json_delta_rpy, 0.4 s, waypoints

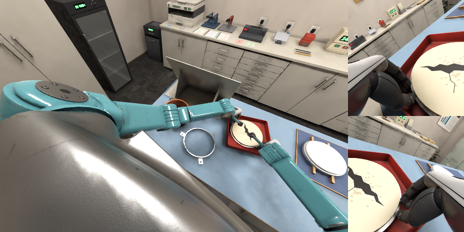R 557 -143 20, 19 16 -97, 85 -52 8, 13, tips 13 34 124, 20 62 125, 4 61 124. L 610 31 20, 5 -24 -97, -99 7 -7, 13, tips 14 -34 124, 20 -62 125, 4 -62 125. Base. Camera 96 48 614, 42 38 -82, 67 -74 0

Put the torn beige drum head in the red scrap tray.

{"right": {"position": {"x": -2.6, "y": -5.3, "z": 5.2}, "rotation": {"roll": 0.4, "pitch": -0.1, "yaw": 0.4}, "grip": 0.21, "thumb": {"thumb_x": 2.2, "thumb_y": -5.0, "thumb_z": 1.0}, "index": {"index_x": 0.3, "index_y": 3.2, "index_z": 0.0}, "middle": {"middle_x": 0.0, "middle_y": 3.1, "middle_z": 1.1}}, "left": {"position": {"x": 1.9, "y": 5.7, "z": 3.8}, "rotation": {"roll": -0.4, "pitch": 0.4, "yaw": -0.1}, "grip": 0.21, "thumb": {"thumb_x": 1.1, "thumb_y": 5.1, "thumb_z": 1.0}, "index": {"index_x": 1.1, "index_y": -3.0, "index_z": 1.0}, "middle": {"middle_x": 0.0, "middle_y": -2.0, "middle_z": 0.0}}}
